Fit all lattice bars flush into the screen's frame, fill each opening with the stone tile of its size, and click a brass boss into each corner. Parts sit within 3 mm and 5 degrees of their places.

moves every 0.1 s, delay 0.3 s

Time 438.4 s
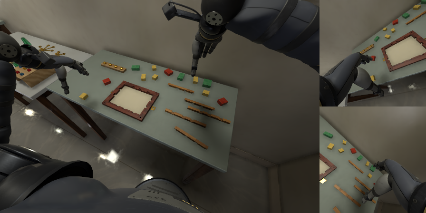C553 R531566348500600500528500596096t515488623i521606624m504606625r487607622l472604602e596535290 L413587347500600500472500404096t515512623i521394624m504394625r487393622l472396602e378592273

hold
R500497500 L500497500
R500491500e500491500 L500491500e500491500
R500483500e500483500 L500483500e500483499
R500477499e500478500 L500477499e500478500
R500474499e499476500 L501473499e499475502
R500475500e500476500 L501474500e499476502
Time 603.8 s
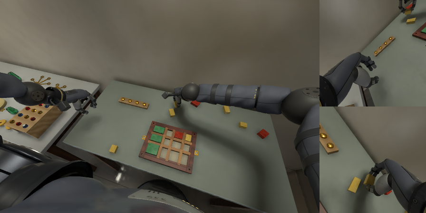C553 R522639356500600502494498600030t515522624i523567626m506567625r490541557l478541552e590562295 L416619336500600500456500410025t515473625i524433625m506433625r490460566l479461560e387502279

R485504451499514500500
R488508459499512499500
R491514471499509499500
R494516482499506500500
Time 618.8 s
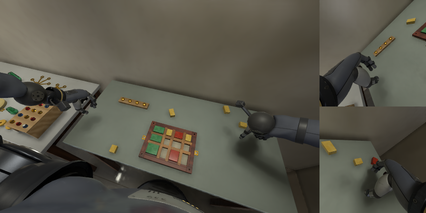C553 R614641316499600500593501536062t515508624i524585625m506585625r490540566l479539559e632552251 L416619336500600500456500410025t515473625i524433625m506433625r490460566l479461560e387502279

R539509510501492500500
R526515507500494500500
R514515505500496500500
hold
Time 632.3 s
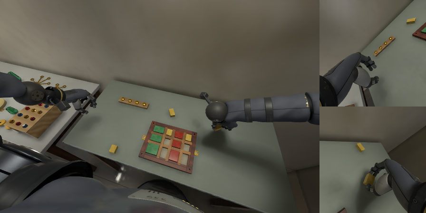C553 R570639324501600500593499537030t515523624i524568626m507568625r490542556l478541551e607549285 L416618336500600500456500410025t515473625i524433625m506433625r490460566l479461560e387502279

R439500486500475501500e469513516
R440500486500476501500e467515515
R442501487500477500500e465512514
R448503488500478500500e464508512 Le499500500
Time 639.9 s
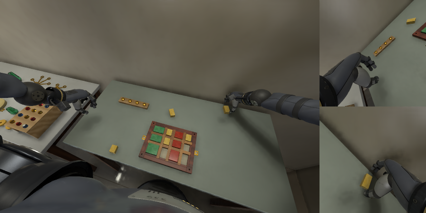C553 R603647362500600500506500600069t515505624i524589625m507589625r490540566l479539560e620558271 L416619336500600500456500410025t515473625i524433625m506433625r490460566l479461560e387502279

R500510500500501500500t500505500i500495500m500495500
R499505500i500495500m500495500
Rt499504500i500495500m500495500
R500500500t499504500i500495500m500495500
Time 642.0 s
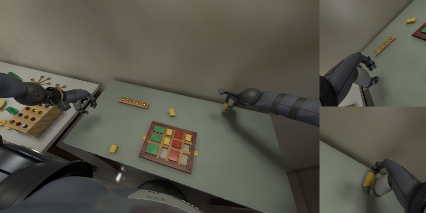C553 R593641355500600500548500588044t515517624i524576625m506576625r490541558l479541553e619558272 L416619336500600500456500410025t515473625i524433625m506433625r490460566l479461560e387502279

R466501476499531500500r499502499
R465500477499531500500
R465501477498531500500
R465501477498532500500
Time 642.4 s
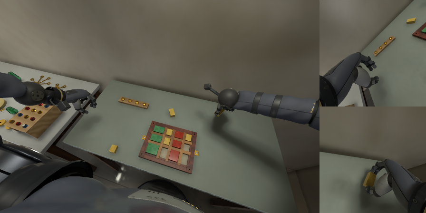C553 R578639346500600501583499556044t515517624i523576625m506576625r490542556l478542551e611560281 L416618336500600500456500410025t515473625i524433625m506433625r490460566l479461560e387502278

R466501477499532500500e469505520
R466501476499531500500e467493521
R466500477499531500500e466490520
R466501477499532501500e468493517
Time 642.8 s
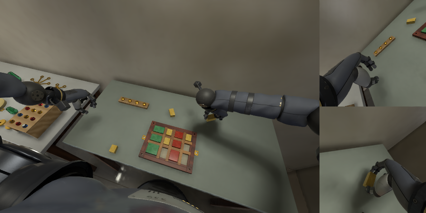C553 R566639337500600500598500518044t515517624i523576625m506576625r490543556l478542551e601564288 L416618336500600500456500410025t515473625i524433625m506433625r490460566l479461560e387502279

R466501477499532501500e473500512
R466500477499531501500e477502509
R466500477499531500500e478500508
R467500478499532500500
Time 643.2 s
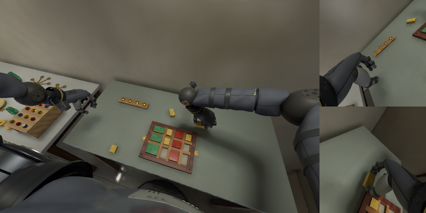C553 R550640326500600501594500466044t515517624i523576625m506576625r490543556l478542551e586562297 L416619336500600500456500410025t515473625i524433625m506433625r490460566l479461560e387502279

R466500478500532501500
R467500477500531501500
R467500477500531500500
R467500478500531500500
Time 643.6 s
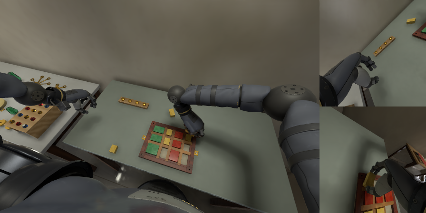C553 R537640318501600500573499431044t515517624i523576625m506576625r490543556l478542551e579563299 L416619336500600500456500410025t515473625i524433625m506433625r490460566l479461560e387502279

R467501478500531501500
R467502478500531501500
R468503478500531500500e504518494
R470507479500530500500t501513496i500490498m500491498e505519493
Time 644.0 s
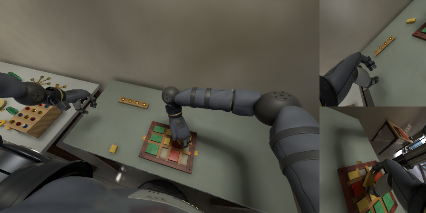C553 R521640307501600500529500404044t515517624i523576625m506576625r490543556l478542551e577570298 L416619336500600500456500410025t515473625i524433625m506433625r490460566l479461560e387502279

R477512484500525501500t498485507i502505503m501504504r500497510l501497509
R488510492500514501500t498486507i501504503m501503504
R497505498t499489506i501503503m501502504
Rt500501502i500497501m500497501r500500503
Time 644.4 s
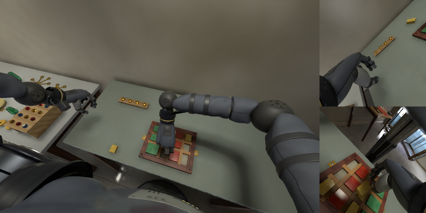C553 R508641298501600500489500401000t517546617i522560622m506561621r490543556l478542551e578576297 L416619336500600500456500410025t515473625i524433625m506433625r490460566l479461560e387502279

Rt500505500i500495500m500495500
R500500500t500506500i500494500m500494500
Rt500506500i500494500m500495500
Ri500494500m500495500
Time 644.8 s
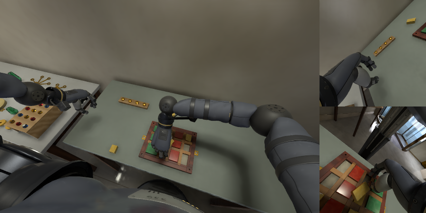C553 R505644296500600500476500403012t515535625i524562626m506561625r490540566l479539560e578578296 L416619336500600500456500410025t515473625i524433625m506433625r490460566l479461560e387502279

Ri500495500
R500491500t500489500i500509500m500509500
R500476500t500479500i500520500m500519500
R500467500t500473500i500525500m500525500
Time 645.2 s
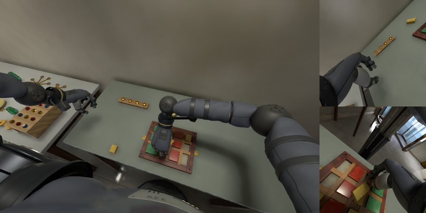C553 R505644296500600500477500403000t515541625i524555626m507555625r490540566l479539560e578578296 L416619336500600500456500410025t515473625i524433625m506433625r490460566l479461560e387502279

R501465499t500473500i500526500m500525500
R500465499t500482499i500517499
R500466500
R500475500
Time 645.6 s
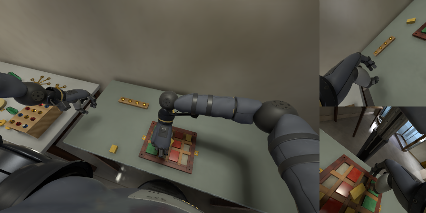C553 R505634296500600500477500403042t515519625i524575626m507576626r490540566l479539560e580572297 L416619336500600500456500410025t515473625i524433625m506433625r490460566l479461560e387502279

R500489500i500501500
hold
R501500500
Rt500501500i500499500
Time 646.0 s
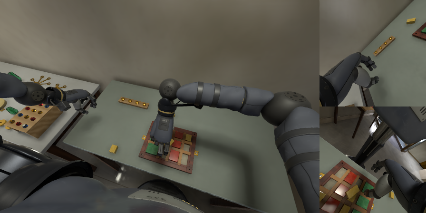C553 R505621296500600500477500403068t515505624i524588625m507588625r490540566l479539560e581567298 L416619336500600500456500410025t515473625i524433625m506433625r490460566l479461560e387502279

R502505503500505500500
R504513508500513500500
R507520512500521500500
R510525515500527500500
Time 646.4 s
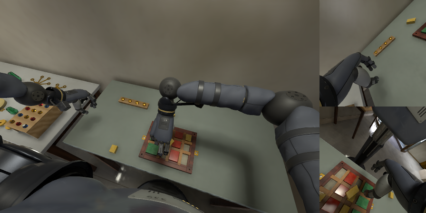C553 R506622297500600500474500403068t515505624i524588625m507588625r490540566l479539560e582567297 L416619336500600500456500410025t515473625i524433625m506433625r490460566l479461560e387502279

R510526516500528500500
R509525515501526500500
R506521510501518500500
R502518504
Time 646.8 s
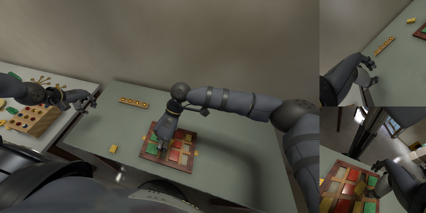C553 R509632303500600499441500419068t515506624i524588625m507588625r490540566l479539560e590572293 L416619336500600500456500410025t515473625i524433625m506433625r490460566l479461560e387502279

R500513501
hold
hold
hold
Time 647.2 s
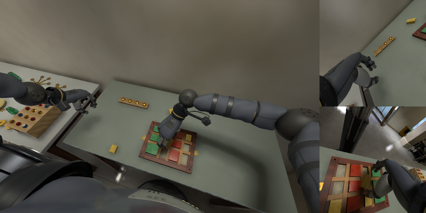C553 R510640306500600500429500430068t515506624i524588625m507588625r490540566l479539560e593576290 L416619336500600500456500410025t515473625i524433625m506433625r490460566l479461560e387502279

hold
hold
R500499500
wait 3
R500503500
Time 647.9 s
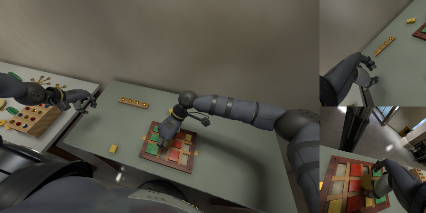C553 R511640306500600500429500429068t515506624i524588625m507588625r490540566l479539560e593576290 L416619336500600500456500410025t515473625i524433625m506433625r490460566l479461560e387502279

R500506499500500501500
R500508499
R501508500
R501508500
R500507500
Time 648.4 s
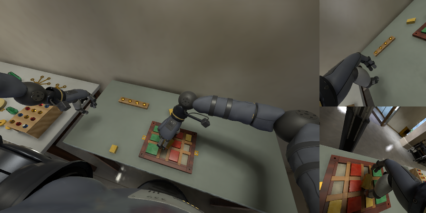C553 R510642306500600500429500429068t515506624i524588625m507588625r490540566l479539560e593577290 L416619336500600500456500410025t515473625i524433625m506433625r490460566l479461560e387502279

R500507500
R500506500
R500504500
hold
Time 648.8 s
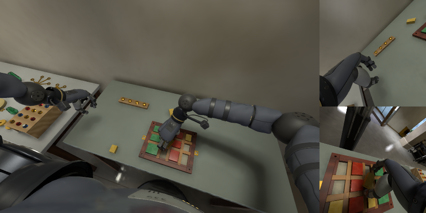C553 R511645306500600500429500429068t515506624i524588625m507588625r490540566l479539560e592579289 L416619336500600500456500410025t515473625i524433625m506433625r490460566l479461560e387502279

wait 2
Rt500506500i500495500m500495500
hold
Rt500506500i500495500m500495500
Rt500505500i500495500m500495500
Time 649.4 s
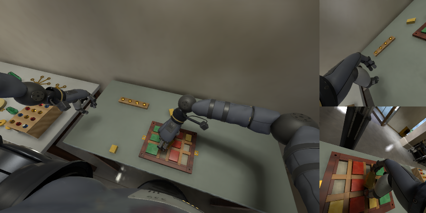C553 R511647306500600500429500429068t515506624i524588625m507588625r490540566l479539560e592580289 L416619336500600500456500410025t515473625i524433625m506433625r490460566l479461560e387502279

Rt500504500i500495500m500495500
Rt500504500i500495500m500495500
Rt500504500i500495500m500495500
Ri500495500m500495500
